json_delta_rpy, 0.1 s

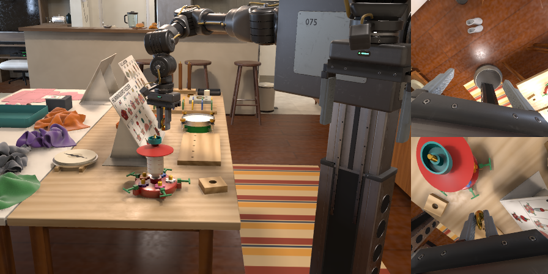R 270 -540 189, 1 0 -100, 29 -96 0, 19. L 544 293 429, 0 0 -100, 0 -100 0, 110. Base. Camera 1126 558 597, -66 -69 -31, -72 69 2

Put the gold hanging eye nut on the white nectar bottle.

{"right": {"position": {"x": 5.7, "y": 4.2, "z": 7.2}, "rotation": {"roll": 0.0, "pitch": -0.1, "yaw": 8.3}, "grip": 0.00}}
